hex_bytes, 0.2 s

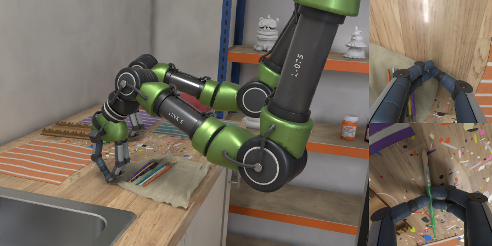R -165 414 1297, 2 100 -1, 80 -2 -60, 1, tips 0 -9 129, 12 9 131, -12 9 131. L -158 399 952, 1 100 -1, -93 2 37, 0, tips 0 6 146, 12 -2 148, -12 -4 148. Base. Camera 1330, 1 27 96, 100 -5 0

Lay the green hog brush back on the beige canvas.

7F88077BF800800800FFF800800800800800800800800800800800800800800800FFF800800800800800800800800800800800800
